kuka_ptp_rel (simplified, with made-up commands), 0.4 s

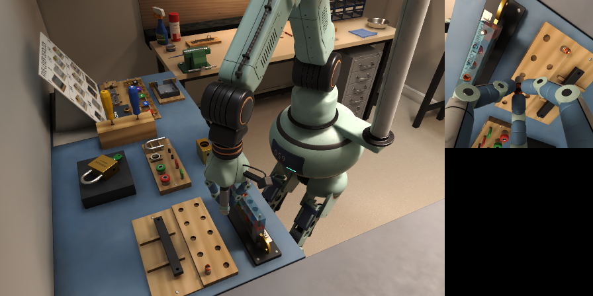R joints -20 20 100 -4 51 37, 453 162 142, 1 0 -100, 96 -26 1, 8, tips 0 -13 145, 10 6 144, -11 6 144. Torso joints 269. Base. Camera 757 540 684, -48 -62 -62, -79 62 -1

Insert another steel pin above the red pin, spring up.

PTP_REL {A1 -2.99, A2 -7.09, A3 11.81, A4 -0.81, A5 -4.51, A6 3.74}
GRIP(0.0)
